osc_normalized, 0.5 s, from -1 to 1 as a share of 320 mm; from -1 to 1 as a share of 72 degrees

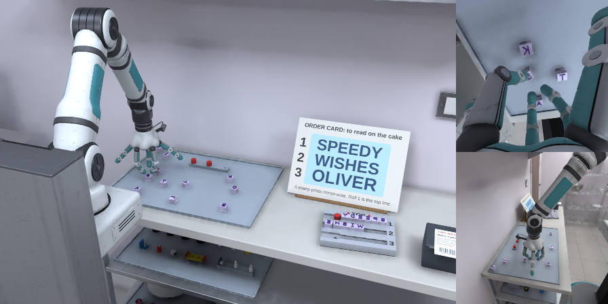R 554 115 60, 0 -1 -100, -91 -42 0, 32, tips 0 -24 146, 113 -37 129, 14 20 146, -14 19 147, -113 -37 129. Base. Camera -716 -707 860, 83 34 -45, 37 -93 -2

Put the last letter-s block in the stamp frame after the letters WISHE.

[0.002, 0.021, -0.034, -0.002, 0.001, 0.014, 0.59, 0.000, 0.000, 0.000, 0.000, 0.000, 0.000, 0.000, 0.000, 0.000, 0.000, 0.000, 0.000, 0.000, 0.000, 0.000, 0.000, 0.000, 0.000]
